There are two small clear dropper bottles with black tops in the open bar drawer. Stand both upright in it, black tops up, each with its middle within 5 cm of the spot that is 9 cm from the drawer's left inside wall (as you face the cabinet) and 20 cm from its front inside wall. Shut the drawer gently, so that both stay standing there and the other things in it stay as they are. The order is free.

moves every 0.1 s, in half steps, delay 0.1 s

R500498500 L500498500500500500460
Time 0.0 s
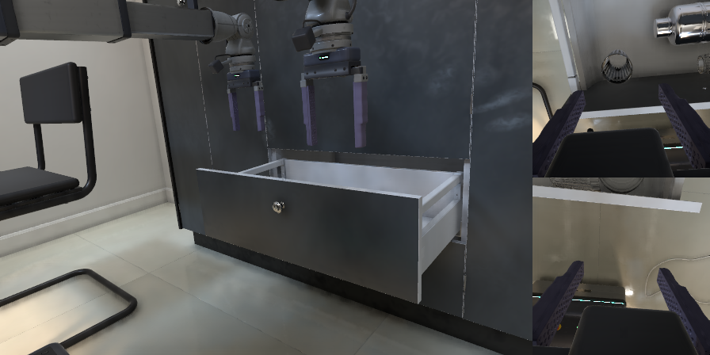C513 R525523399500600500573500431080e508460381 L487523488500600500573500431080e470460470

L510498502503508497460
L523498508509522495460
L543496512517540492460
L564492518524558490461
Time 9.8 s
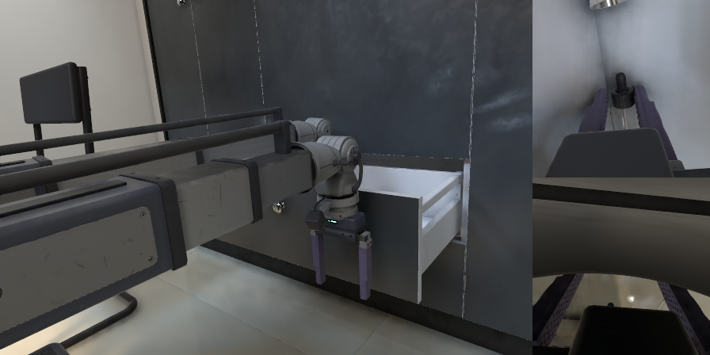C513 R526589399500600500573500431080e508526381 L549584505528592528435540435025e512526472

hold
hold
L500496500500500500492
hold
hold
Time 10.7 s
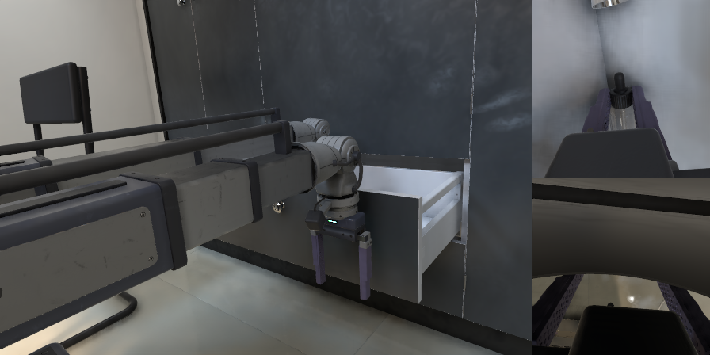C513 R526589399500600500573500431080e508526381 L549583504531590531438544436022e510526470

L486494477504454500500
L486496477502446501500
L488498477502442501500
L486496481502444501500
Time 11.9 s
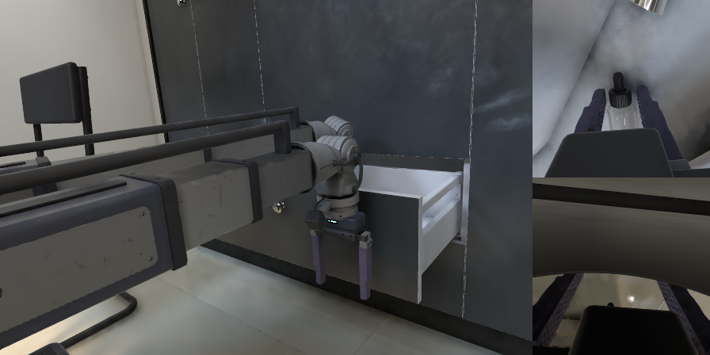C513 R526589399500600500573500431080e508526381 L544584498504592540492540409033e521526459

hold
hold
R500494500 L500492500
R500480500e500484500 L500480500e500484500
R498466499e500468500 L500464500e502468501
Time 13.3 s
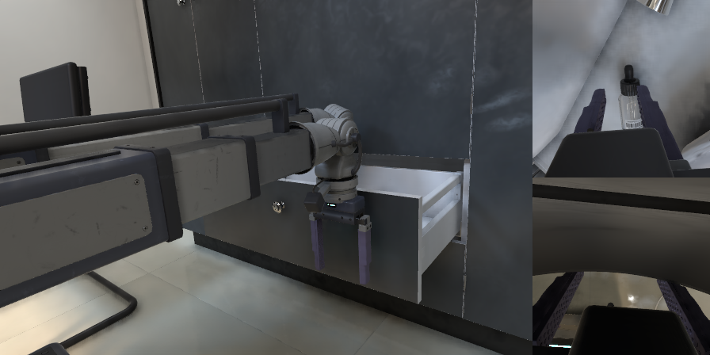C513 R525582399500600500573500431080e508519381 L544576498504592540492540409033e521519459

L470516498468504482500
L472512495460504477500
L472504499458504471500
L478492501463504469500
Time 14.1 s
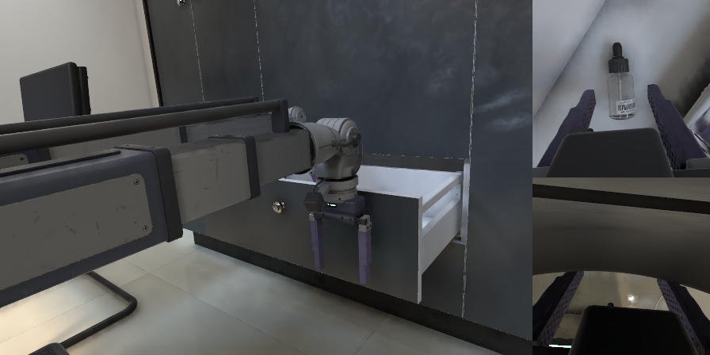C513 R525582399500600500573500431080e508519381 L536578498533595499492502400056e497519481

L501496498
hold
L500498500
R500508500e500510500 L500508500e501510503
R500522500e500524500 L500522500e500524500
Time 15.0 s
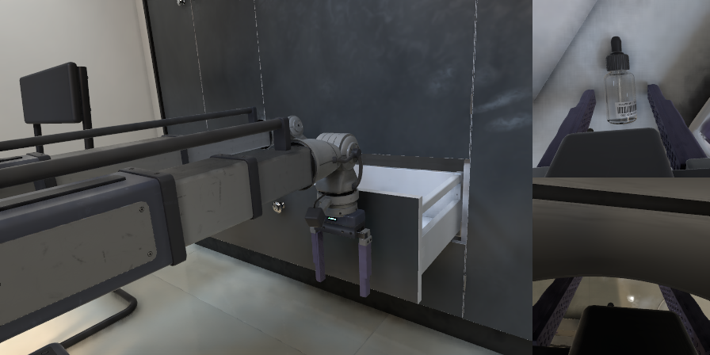C513 R526589399500600500573500431080e508525381 L536585498534594498493500400056e496525482

hold
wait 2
R498498499 L498498499500500500469
hold
hold
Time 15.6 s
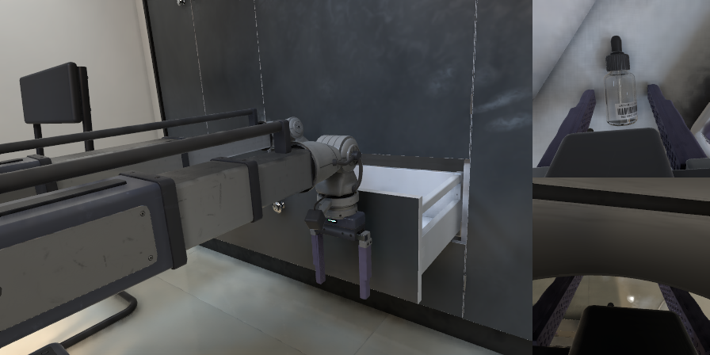C513 R525589399500600500573500431080e508526381 L536585498534594498492500400056e496526482

hold
hold
hold
hold
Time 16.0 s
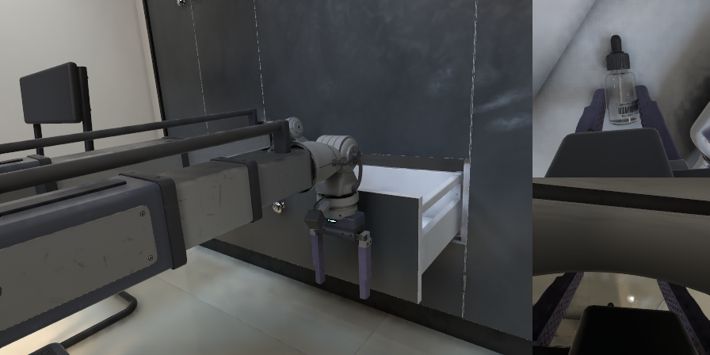C513 R525589399500600500573500431080e508526381 L536585498534594498493500400032e496526482

hold
hold
L500498500500500500490
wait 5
L500496500
R501490498e500492500 L500488500e500492500
R501476498e500478500 L500474500e500478500
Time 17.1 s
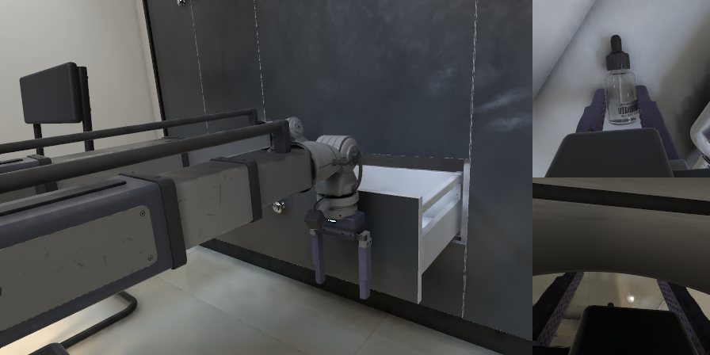C513 R525589399500600500573500431080e508526381 L536585498534594498492500400031e496526483

R500460500e500464500 L500458500e500464500
R500448500e500456500 L501448498e496456500
R500438500e500454500 L499436497e491454501
R498438499e500454500 L498438499e491454501
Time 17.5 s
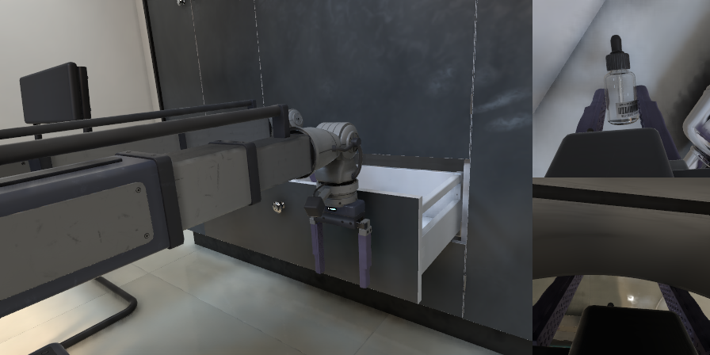C513 R526582399500600500573500431080e508519381 L536578498534594497493500400031e496519483

R498438499e498454499 L497440501e495454502
R500438500e500454500 L500440500e497454501
R500438500e500454500 L500440500e498454499
R500440500e500454500 L500442500e500454500
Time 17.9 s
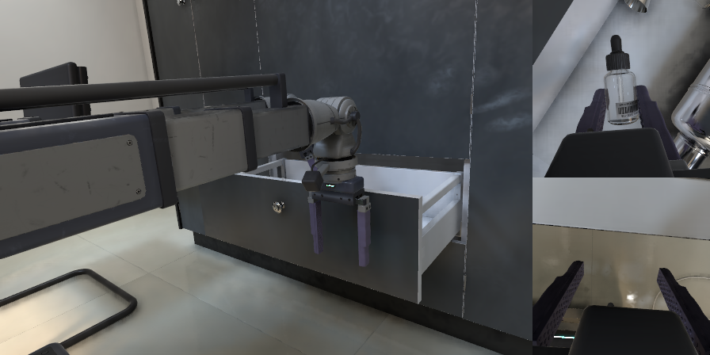C513 R525572399500600500573500431080e508509381 L536568498536593497492500400031e495509483

R498438499e500454500 L500440500e498454499
R500438500e500454500 L501440498e498454499
R500444500e500454500 L499446497e503454499
R500458500e500460500 L498460499e506460500
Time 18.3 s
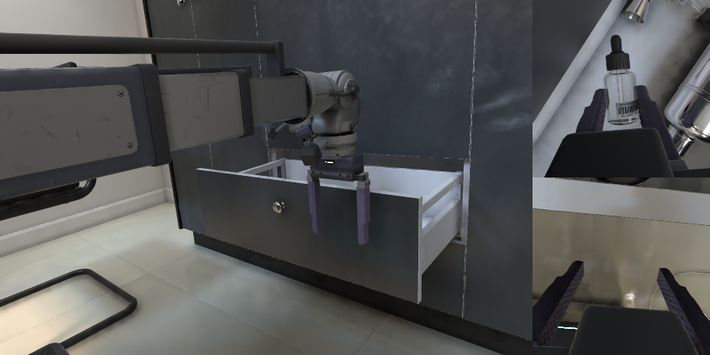C513 R525562399500600500573500431080e508499381 L536558498536593497493500400031e495499483

R498476499 L500478500e504480502
hold
hold
hold
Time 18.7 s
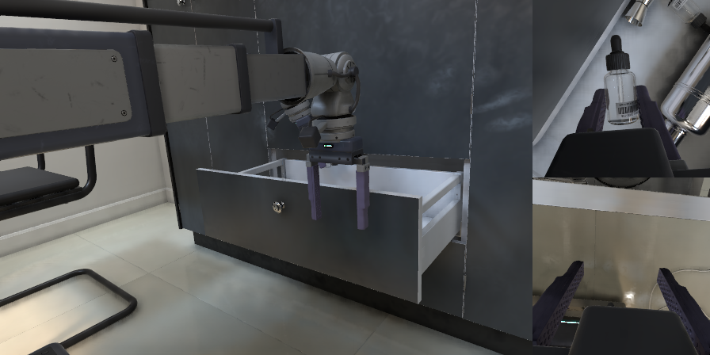C513 R525557399500600500573500431080e508494381 L536553498534594498492500400031e496494483

hold
R488498512508508506468 L492496492496502500500
R475496528516516513500 L485496485491506501500
R460490548525526524500 L476494479487510501500
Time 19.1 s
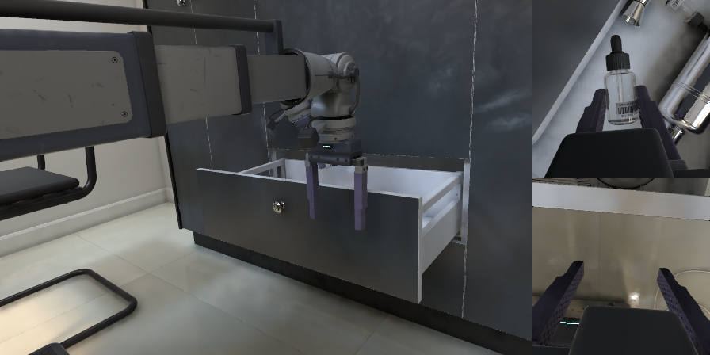C513 R524557401497600504570505429080e508494381 L535553497534594495492498400031e496494483

R448482562532534533500 L470494472483514499500
R443470569536538539500 L466490468481516499500
R444460570534538543500 L465488466479516498500
R450448572533540546500 L466484466479518498500
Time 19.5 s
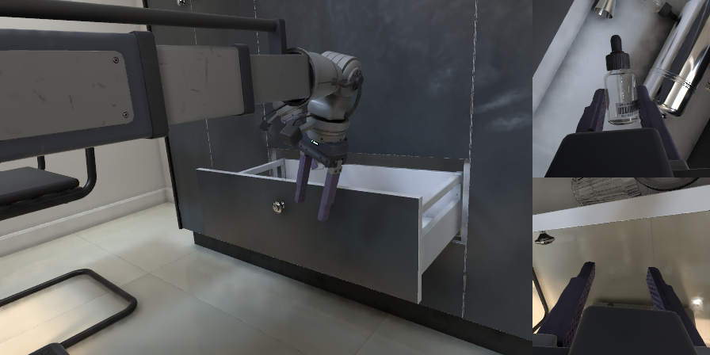C513 R514553414478594528547535419051e509494379 L529552491533592481482486403031e491494485

R459440572530540547500 L468484467479518498500
R475432580529540549500 L466482468479518498500
R495428589525538550500 L467480471480518496500
R523436601517536546500 L467476471481518494500
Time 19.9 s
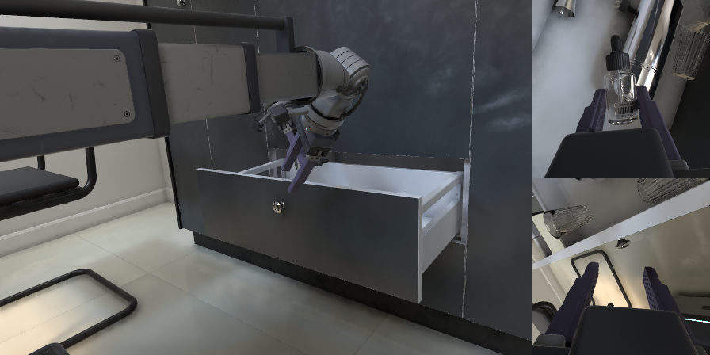C513 R507541430461575554507561421048e511494378 L522549485531588463469473409031e486494489

R546452606509532536500 L469474472482518492500
R568476607501524522500 L466472473482518492500
R579496601495518511500 L467470475482518492500
R583506592492516503500 L469470476482518492500
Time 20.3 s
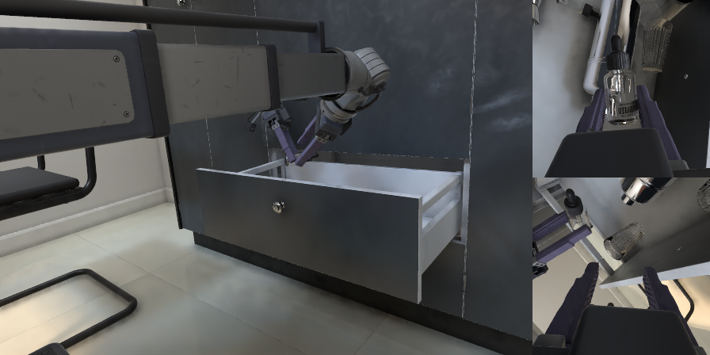C513 R518534452458563566477563425048e523494391 L515545479530580448456463418031e481494492

R575508584491514501500 L470470479484516491500
R554506566494510500500 L476476485488512493500
R527504548496508500500 L482482490492508494500
R495500526498502499500 L492488492494506498500
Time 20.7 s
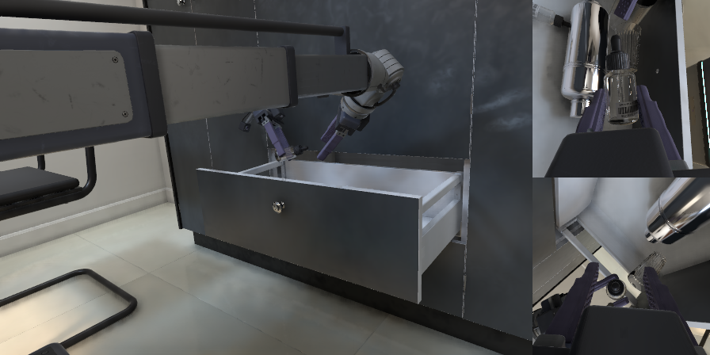C513 R531536468463566565470558424048e536494408 L510540475528573437446458427031e476494495

R469498513500498500500 L497492497
R456496507500494500500
R451496508500494500500
R454496507501494498500
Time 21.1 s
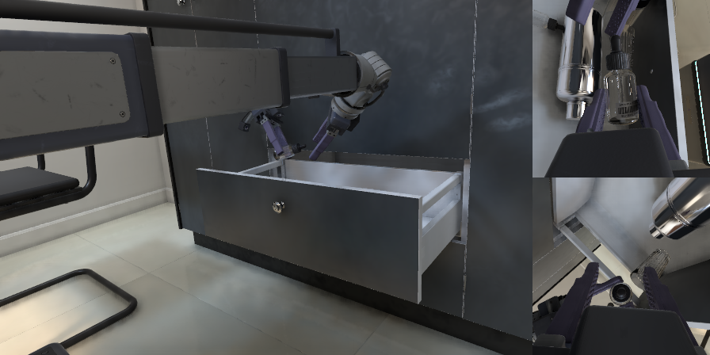C513 R525536471462567564471557423048e533494412 L509539475527571435444457429031e476494496

R459498504501496498500
R468498504500496500500
R477496503500498500470
hold
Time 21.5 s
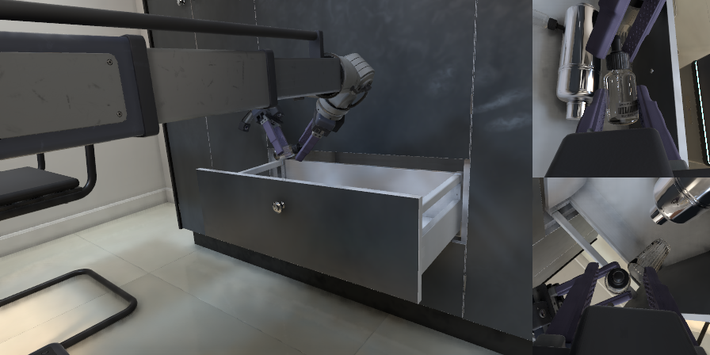C513 R517536472460567563474557422048e526494414 L509539475527571436444457429031e476494496

R496496498
hold
hold
hold
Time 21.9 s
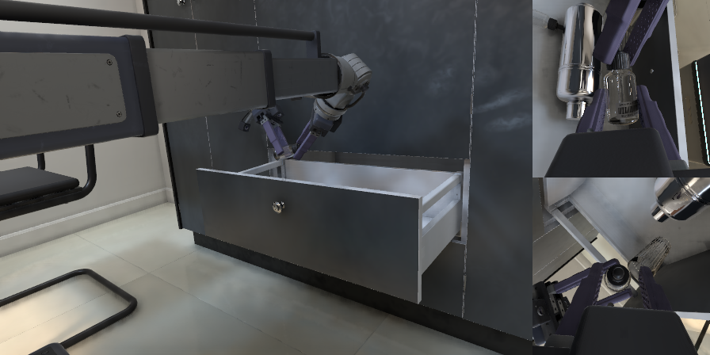C513 R517536472460567563474558423034e525494414 L509539475527571436444457429031e476494496

hold
R499498497500498500500
R499498497500498500491
hold
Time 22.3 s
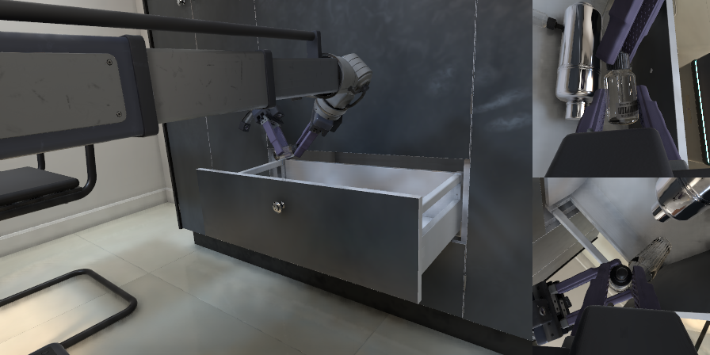C513 R517536473460566563474558423023e525494414 L509539475527572436444457429031e476494496

hold
hold
hold
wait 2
L499496502501498498523
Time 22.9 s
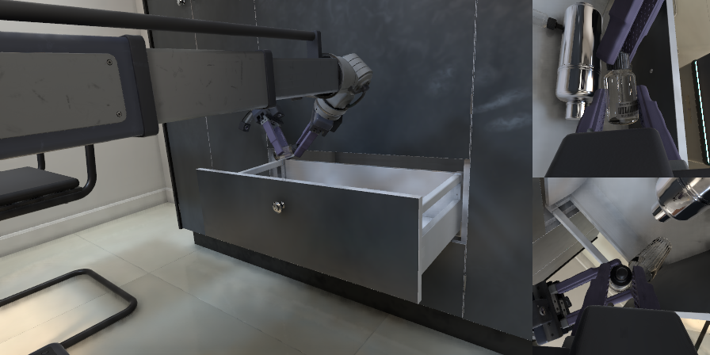C513 R517536473460566563474558423023e525494414 L509539475527572436444457429031e476494496

hold
hold
hold
hold
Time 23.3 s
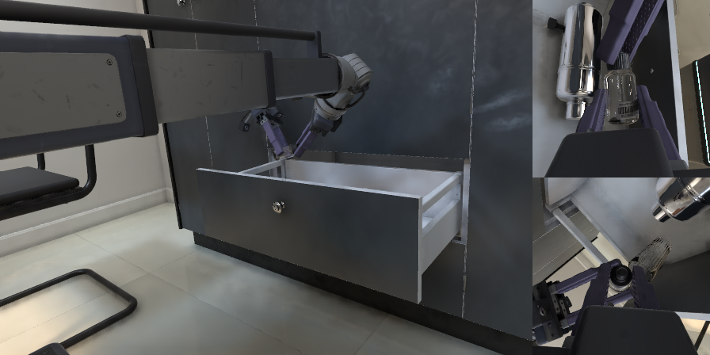C513 R517536472460567563474558423023e525494414 L509539475527572436445457428035e476494495

hold
L499496497
hold
R509498495500502500500 L492496508
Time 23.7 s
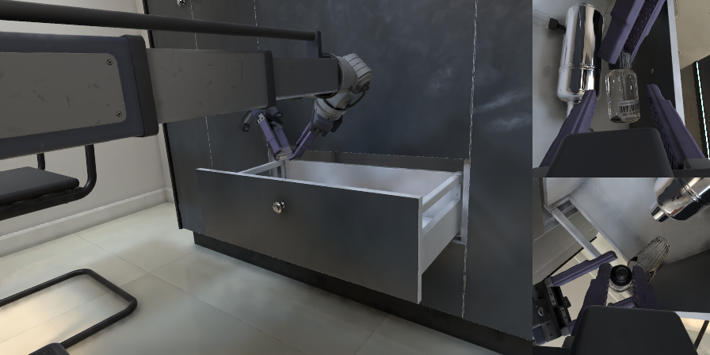C513 R517536472460567563474558422023e525494414 L509539475528572436445457428054e476494496

R523498488500504500500 L480496522500496500500
R524506495499498491500 L463500545504492495500
R512518512500488474500 L451504569513488486500
R498528530500480459500 L446510588525488476500
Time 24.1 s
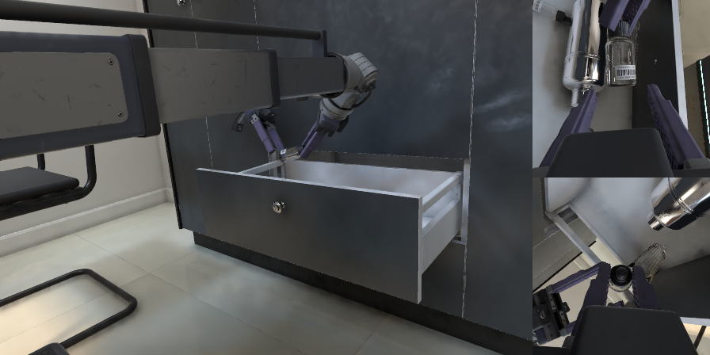C513 R521537472463569562477558422023e527494413 L504540482532572439446460425054e471494499

R489530537500476454500 L443512598537490468500
R487528542501474452500 L442514606545488471500
R488524545501472452500 L440514611545484480500
R487520547500470454500 L438520611536476498503
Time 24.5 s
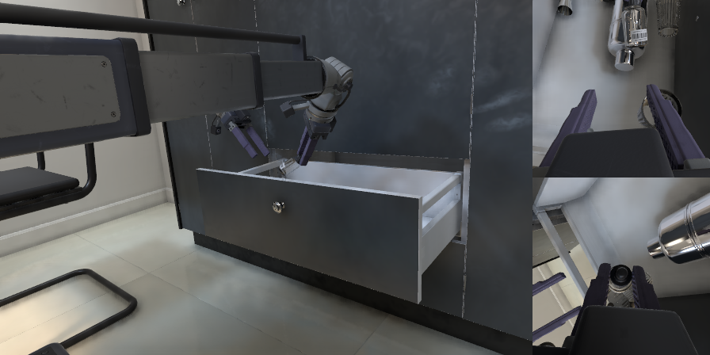C513 R519544480476579557511560421023e520494423 L492543503551577462448492415054e450494505

R487516547500470454500 L437530604523466518500
R488512549500470454500 L444536587508456534500
R489508552500468454500 L455536566495448542500
R490504554499468456500 L466534551490444544500
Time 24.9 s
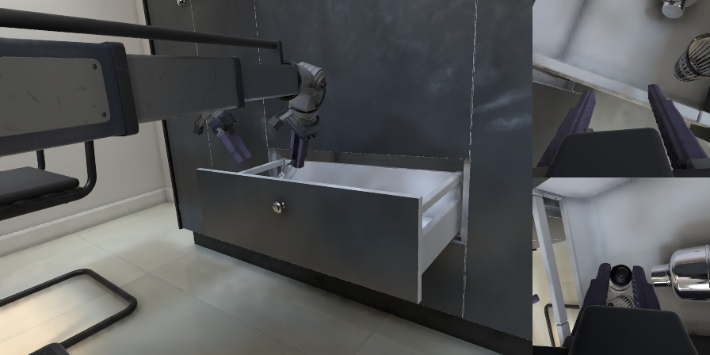C513 R516547490492585552547550427023e510494434 L480549523546588485473498404057e440494509

R490500554499468456500 L474528537488444545500
R489496556499466456500 L475522533490442544500
R488494560499466456500 L476518531495440543500
R488490560499468456500 L479512530498440540500
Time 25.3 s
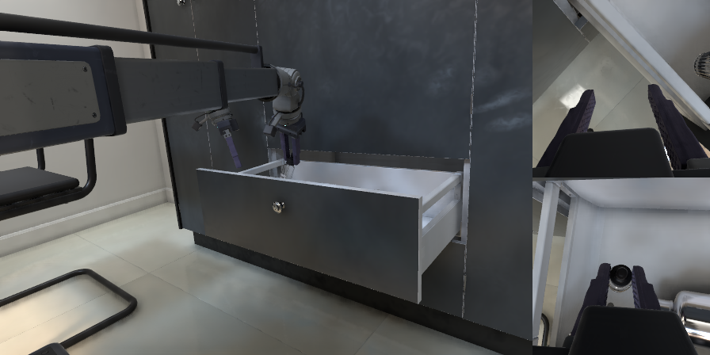C513 R514548502506586551576529442023e500494446 L474555531521597492516488402057e448494514

R488488558498470458500 L479506530502442536500
R488488549498474464500 L482500527505450530500
R493488538498480473500 L488496519506462522500
R495490522500488485500 L493494510505476515500
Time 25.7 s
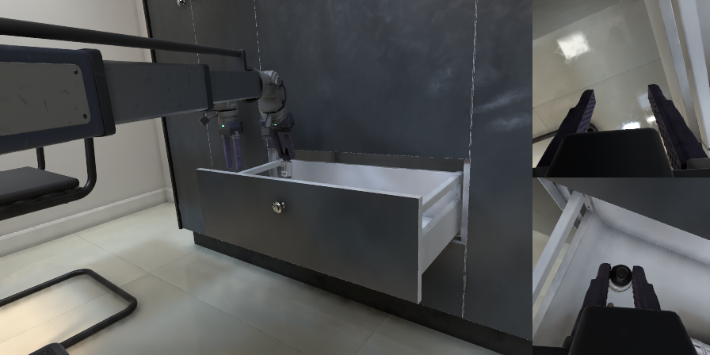C513 R512547514519583552591504459023e491494457 L470557537499600497554498416057e457494517

R499492508500494494500
L497496501
L498496499
hold
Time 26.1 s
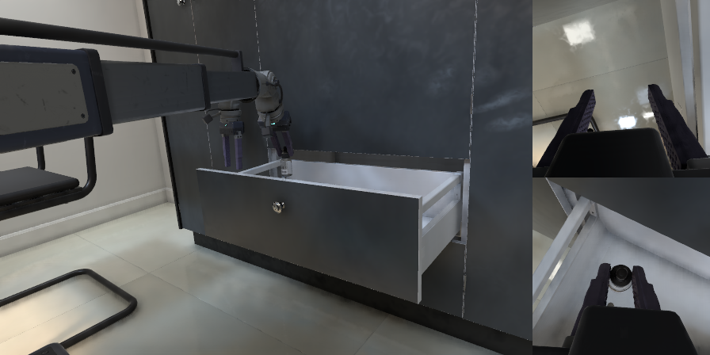C513 R512546516521582553593500463023e489494459 L470557539495600498560502420057e460494518

hold
hold
R499496497 L501496498
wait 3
R501500498 L501500498
R501512498e498516499 L501512498e499516497
R501528498e498532499 L500528500e499532497
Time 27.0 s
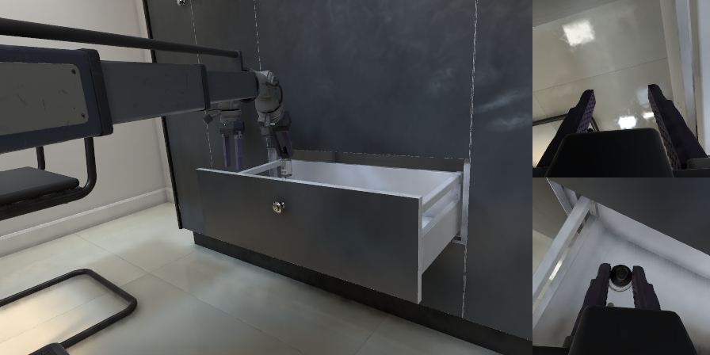C513 R512546515521582553593500463023e489494459 L470557538495600498560502420057e460494518

R498542499e499542502 L498542499e498542499
R498552499e501546507 L498554499e497546497
R498556499e501548507 L501556498e497548497
R501552498e502546505 L501554498e499546497
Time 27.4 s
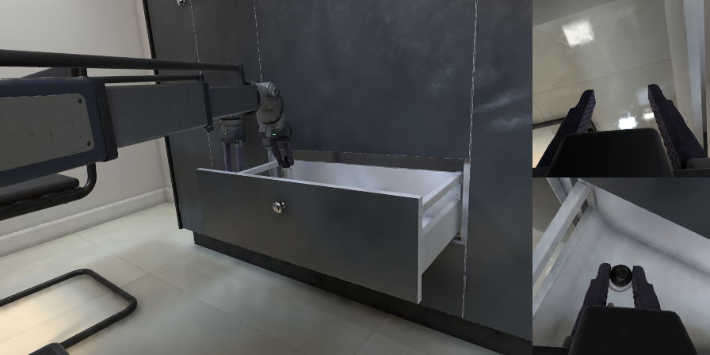C513 R511554515521583552593500463023e489502459 L470565538495600498560502420057e460502518

R501550498e501546503 L500554500e499546497
R501550498e499546502 L498554499e498546499
R500550500e499546502 L500556500e499546497
R500544500e498546499 L501550498e501546498
